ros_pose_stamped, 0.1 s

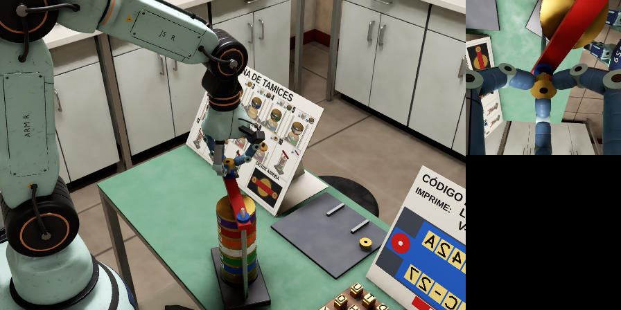R 360 -68 268, 0 0 -100, -91 42 0, 21, tips 0 -18 131, 16 9 132, -16 9 132. Base. Camera -131 -763 922, 47 65 -59, 79 -61 -4
pose: {position: {x: 0.3601, y: -0.0681, z: 0.2682}, orientation: {x: -0.537, y: 0.843, z: -0.002, w: 0.000}}
gripper: {position: 0.0210}
thumb: {thumb_x: 0.0000, thumb_y: -0.0185, thumb_z: 0.1314}
index: {index_x: 0.0156, index_y: 0.0093, index_z: 0.1319}
middle: {middle_x: -0.0165, middle_y: 0.0091, middle_z: 0.1318}
base: {forward: 0.0000, left: 0.0000, turn_left: 0.000}

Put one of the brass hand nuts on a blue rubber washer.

pose: {position: {x: 0.3601, y: -0.0682, z: 0.2592}, orientation: {x: -0.523, y: 0.853, z: -0.006, w: -0.002}}
gripper: {position: 0.0064}
thumb: {thumb_x: 0.0000, thumb_y: -0.0138, thumb_z: 0.1285}
index: {index_x: 0.0066, index_y: 0.0050, index_z: 0.1263}
middle: {middle_x: -0.0076, middle_y: 0.0046, middle_z: 0.1262}
base: {forward: -0.0001, left: 0.0001, turn_left: 0.000}
